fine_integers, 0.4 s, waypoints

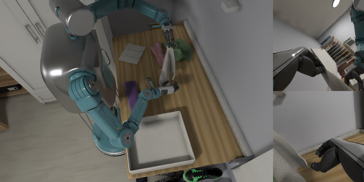R 495 -74 939, 48 74 -47, 85 -52 4, 30, tips 15 24 125, 21 69 125, 4 70 125. L 513 45 1143, -1 -76 -65, -6 64 -76, 0, tips 13 -38 125, 22 -48 125, 4 -48 125. Base. Camera 252 -715 1915, 2 55 -84, 98 -19 -11
49544,-7388,93873,-20324,-11758,-12562,3017,1526,2403,12470,2074,6879,12490,429,6960,12497,51254,4519,114257,851,-28194,13092,0,1334,-3819,12471,2175,-4763,12478,435,-4845,12479,0,0,0

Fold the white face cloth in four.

49967,-5575,93242,-20846,-10487,-13156,3017,1540,2403,12475,2071,6884,12488,453,6991,12502,51247,4504,114264,846,-28193,13093,31,1822,-6364,11339,1920,-3260,11734,486,-4094,12075,-9,-1,0
